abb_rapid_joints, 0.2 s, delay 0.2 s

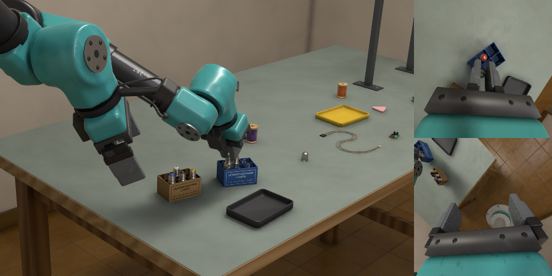R joints -3 10 131 -47 17 -120, 535 -286 246, 46 12 -88, -27 -93 -26, 94. L joints -21 73 55 -58 54 -90, 871 3 81, 43 30 -85, 59 -81 1, 13. Camera 214 -1195 675, 41 83 -39, 90 -43 4
T_ROB_R: MoveAbsJ [-3.4,10.0,130.8,-46.7,17.5,-119.7], vmax, fine, tool0;
T_ROB_R: g_MoveTo 94.0;
T_ROB_L: MoveAbsJ [-21.1,73.5,55.3,-58.1,54.1,-90.2], vmax, fine, tool0;
T_ROB_L: g_MoveTo 12.5;

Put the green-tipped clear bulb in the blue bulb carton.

T_ROB_L: MoveAbsJ [-20.8,74.2,55.7,-59.0,53.2,-89.2], vmax, fine, tool0;
T_ROB_L: g_MoveTo 8.4;
